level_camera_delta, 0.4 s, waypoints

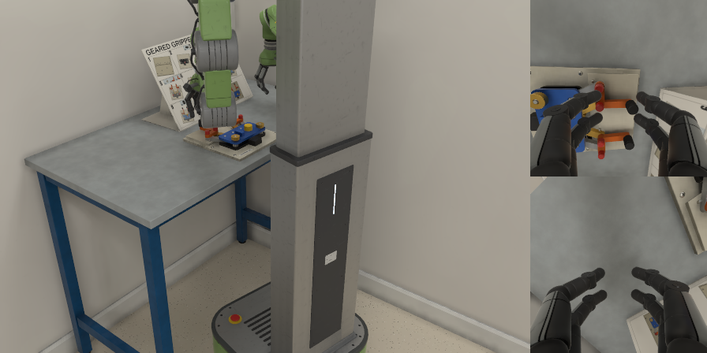R 21 685 1933, -1 100 0, -94 -1 -34, 37, tips 18 -26 147, 18 26 147, -18 26 146, -18 -26 147. L -205 687 1676, -9 99 7, -79 -11 60, 48, tips 19 32 146, 18 -32 147, -18 -32 147, -18 32 147. Base. Camera 776, 0 48 88, 100 1 0

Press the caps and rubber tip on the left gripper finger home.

R500500500500499500499t500500500i500499500m500499500r500500500 L501508501500500500501t500500500i500499500m500500500r500500500 B500500500
